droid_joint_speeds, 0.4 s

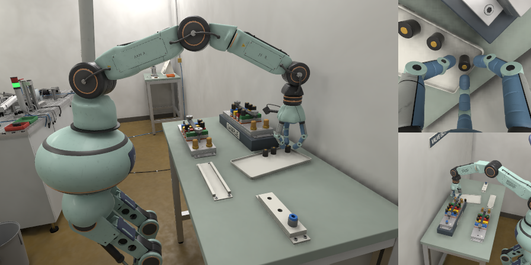R joints 18 57 54 3 61 -27, 618 -202 37, 0 0 -100, 99 15 0, 31, tips 0 -24 147, 21 12 146, -20 12 147. Torso joints 267. Base. Camera 125 -886 390, 22 91 -35, 97 -25 -4

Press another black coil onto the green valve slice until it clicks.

[0.00, 0.03, -0.01, 0.00, -0.02, 0.00, 0.78, 0.000, 0.000, 0.000, 0.000, 0.000, 0.000, 0.000, 0.000, 0.000, 0.000, 0.000, 0.000, 0.000]
